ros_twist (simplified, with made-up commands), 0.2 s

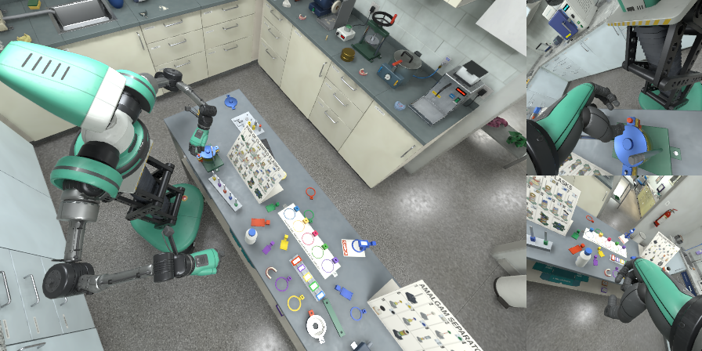R 466 -400 321, 0 0 -100, 92 39 0, 15, tips 17 26 106, 17 68 108, 6 44 74, -10 40 66, -22 39 60. L 276 153 142, -3 -1 -100, 32 95 -2, 35, tips 15 -22 124, 24 -72 125, 7 -72 125, -10 -41 66, -21 -39 59. Base. Camera 574 -509 1214, 4 46 -88, 99 10 10

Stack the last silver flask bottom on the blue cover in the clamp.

right_twist: {linear: {x: 0.000, y: 0.000, z: 0.000}, angular: {x: 0.00, y: 0.00, z: 0.00}}
right_gripper: {position: 0.016}
right_thumb: {thumb_x: 0.000, thumb_y: 0.000, thumb_z: 0.000}
right_index: {index_x: 0.000, index_y: 0.000, index_z: 0.000}
right_middle: {middle_x: 0.000, middle_y: 0.000, middle_z: 0.000}
right_ring: {ring_x: 0.000, ring_y: 0.000, ring_z: 0.000}
right_little: {little_x: 0.000, little_y: 0.000, little_z: 0.000}
left_twist: {linear: {x: 0.142, y: -0.139, z: 0.166}, angular: {x: -0.01, y: -0.13, z: 0.15}}
left_gripper: {position: 0.065}
left_thumb: {thumb_x: 0.000, thumb_y: 0.056, thumb_z: 0.001}
left_index: {index_x: 0.000, index_y: -0.054, index_z: 0.000}
left_middle: {middle_x: 0.000, middle_y: -0.055, middle_z: -0.001}
left_ring: {ring_x: 0.000, ring_y: 0.000, ring_z: 0.000}
left_little: {little_x: 0.000, little_y: 0.000, little_z: 0.000}
cmd_vel: {linear: {x: 0.000, y: 0.000}, angular: {z: 0.00}}
